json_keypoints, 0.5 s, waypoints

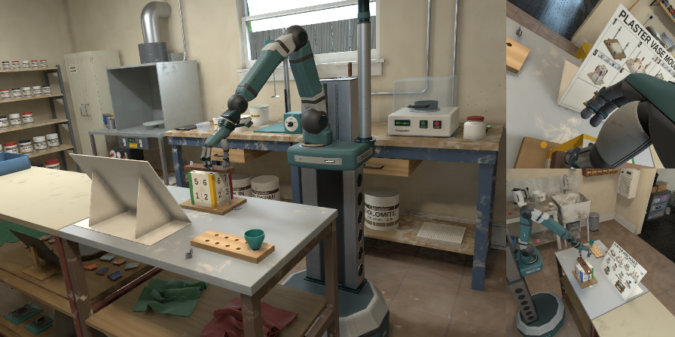R 501 -180 1001, 1 -2 -100, 92 -40 2, 42, tips 16 16 125, 24 73 126, 6 74 125. Base. Camera 1556 730 1346, -79 -56 -26, -56 82 -8
{"arm": {"points": [499.5, -178.5, 1121.3, 472.1, -168.0, 1000.8, 529.4, -192.7, 1001.8], "thumb": [16.4, 16.1, 124.8], "index": [24.1, 73.4, 125.6], "middle": [6.1, 73.6, 125.3]}, "base": [0.0, 0.0, 0.000]}

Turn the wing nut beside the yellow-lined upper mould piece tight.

{"arm": {"points": [473.3, -203.8, 1120.1, 449.2, -191.2, 1000.0, 497.9, -217.4, 1000.2], "thumb": [14.7, 23.6, 123.8], "index": [24.0, 73.3, 125.6], "middle": [6.1, 73.5, 125.4]}}
